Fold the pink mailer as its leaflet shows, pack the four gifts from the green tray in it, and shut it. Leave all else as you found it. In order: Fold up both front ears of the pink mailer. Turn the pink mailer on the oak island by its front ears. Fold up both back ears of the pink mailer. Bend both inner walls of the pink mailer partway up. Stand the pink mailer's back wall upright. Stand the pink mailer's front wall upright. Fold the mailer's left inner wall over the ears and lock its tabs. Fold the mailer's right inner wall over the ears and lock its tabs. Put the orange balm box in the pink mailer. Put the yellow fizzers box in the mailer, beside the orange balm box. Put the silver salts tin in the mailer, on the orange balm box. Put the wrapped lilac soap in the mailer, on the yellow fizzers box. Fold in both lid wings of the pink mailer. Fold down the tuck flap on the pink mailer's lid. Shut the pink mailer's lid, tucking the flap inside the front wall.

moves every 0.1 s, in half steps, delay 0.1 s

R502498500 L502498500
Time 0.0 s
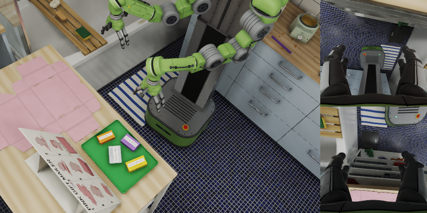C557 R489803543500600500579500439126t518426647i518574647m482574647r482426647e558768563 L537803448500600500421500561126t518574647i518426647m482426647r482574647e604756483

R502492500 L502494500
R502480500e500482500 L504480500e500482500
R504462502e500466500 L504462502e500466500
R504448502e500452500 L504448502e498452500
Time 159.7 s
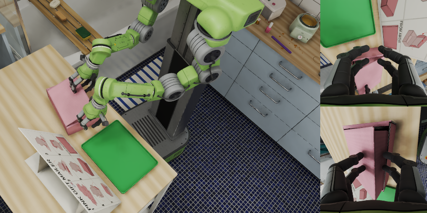C557 R453800454462590477576544547043t518470645i518529646m482529646r482471645e522770528 L471789403471595490419470450019t518518646i518483646m482482647r482518646e556758436

R504510504521500464500 L518454496495498490500
R506510503521500466500 L520456498495498490500
R506510503519500468500t500505500i500495500m500495500r500509500 L516468501497498492500
R506512503518500472500i500494499m500494499r500510499 L508484501
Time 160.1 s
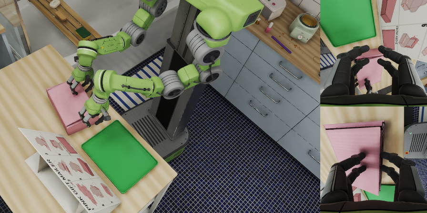C557 R455802455485598491584517552033t518475645i518524645m482524645r482473645e513765517 L474780402477596487418474450019t518518646i518483646m482482647r482518646e554753436

R504514504512500481500t500496502i500505502m500505502r500497502
R504514502509500489500r500494502
R502512502t500494501r500492502
R502506502502500498500t500496500r500493501
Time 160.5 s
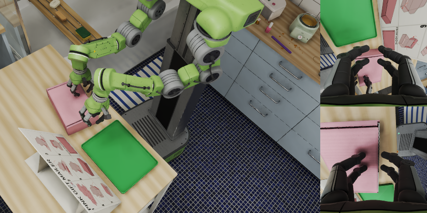C557 R456804455497600498585503552035t518474646i518525646m482525646r482476646e507762512 L475779402478597487418475449019t518518646i518483646m482482647r482518646e554751436

R500502502t500497500i500501500r500493501
Rt500499500
Rt500501500
Rr500495501
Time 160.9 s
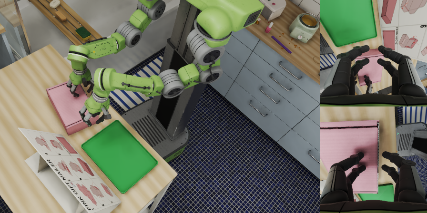C557 R456805455498600499585502553042t518470647i518528647m482528647r482471646e507761511 L475779402478597487418475449019t518518646i518483646m482482647r482518646e554751436

hold
R500504500500500500500 L502498500
R500510500502500498500
R500512500r500496502
R500508502502500498500r500497502 L500500500
hold
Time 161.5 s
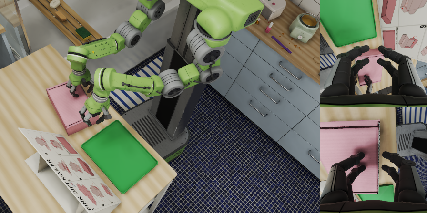C557 R455806455499600499585501553040t518472646i518528647m482528647r482471646e506761511 L475779402478597487418475449019t518518646i518483646m482482647r482518646e553751436

hold
hold
R502482504t500495500i500505500m500505500r500491502 Lt500506500i500494500m500495500r500506500
R501456506t500488500i500511500m500511500r500484501 Lt500511500i500489500m500489500r500511500
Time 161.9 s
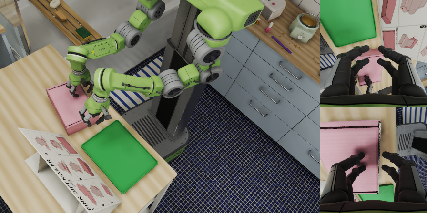C557 R455806455499600499585501553040t518472647i518528647m482528647r482471646e506761511 L475779402478597487418475449019t518518646i518483646m482482647r482518646e553751436

R491442511500500502500t500484500i500515500m500516500r500482499 Lt500516500i500484500m500484500r500516500
R482446520498500504500t500482500i500518500m500518500r500485499 Lt500517500i500482500m500482500r500518500
R473456531497500506500t500483500i500519500m500519500r500486499 Lt500518500i500481500m500481500r500519500
R463462538495500509500t500483500i500519500m500519500r500485500 Lt500518500i500480500m500481500r500519500
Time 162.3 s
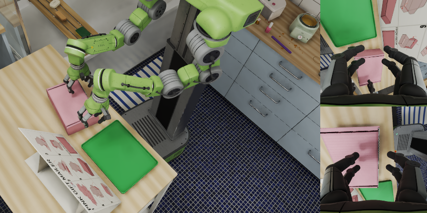C557 R453796457498600499585502553070t518456647i518542647m482543647r482454647e506757511 L475779402478597487418475449049t518533646i518468647m482468647r482532646e553751436

R458468542495500509500t500484500i500519499m500519499r500483499 Lt500518500i500480500m500481500r500519500
R458468542495500509500t500485500i500518499m500518499r500482499 Lt500518500i500481500m500481499r500519500
R458468542495500509500t500488500i500514499m500514499r500486499 Lt500519500i500481500m500481499r500519500
R460468542495500511500 Lt500515501i500482500m500481500r500519500
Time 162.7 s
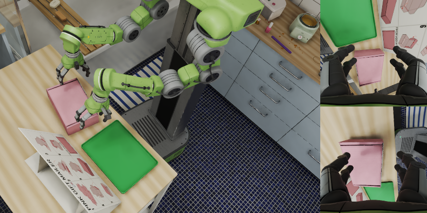C557 R446790464494600495585508552109t518438647i518562647m482563647r482437647e505755514 L475779402478597487418475449089t518553647i518447647m482448647r482552647e553751436

R460468542495500511500t500494499 Lt500513500m500487500
R460468544497500510500t500497499 Lt500506500
R458468542495500511500t500498500 Li500498500
R461470540495500509500
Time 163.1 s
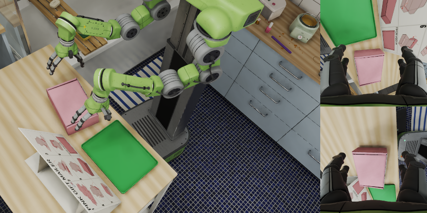C557 R437784472487599491584515552126t518427646i518574646m482574646r482426646e504753516 L475779402478597487418475449126t518573647i518427647m482427647r482573647e553751436

R476482526
R493492511500500502500
hold
hold
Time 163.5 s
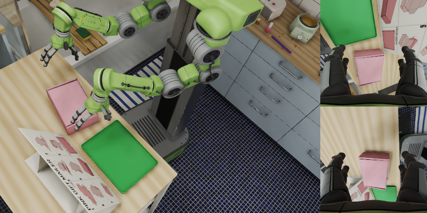C557 R430779479483598489583520552126t518426647i518574646m482574646r482426646e502752517 L475779402478597487418475449126t518574647i518426647m482426647r482574647e553751436

hold
R502498500
L502498502
L504498502
hold
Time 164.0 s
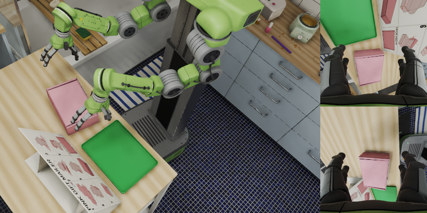C557 R430779479482598489583521552126t518426647i518574646m482574646r482426646e503752517 L475779402478597487418475449126t518574647i518426647m482426647r482574647e553751436

hold
hold
hold
hold
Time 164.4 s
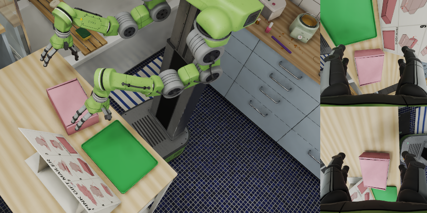C557 R430779479482598489583521552126t518426647i518574646m482574646r482426646e503752517 L475779402478597487418475449126t518574647i518426647m482426647r482574647e554751436

hold
hold
hold
hold
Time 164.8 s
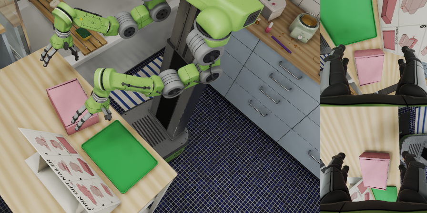C557 R430779479482598489583521552126t518426647i518574646m482574646r482426646e503752517 L475779402478597487418475449126t518574647i518426647m482426647r482574647e554751436

done
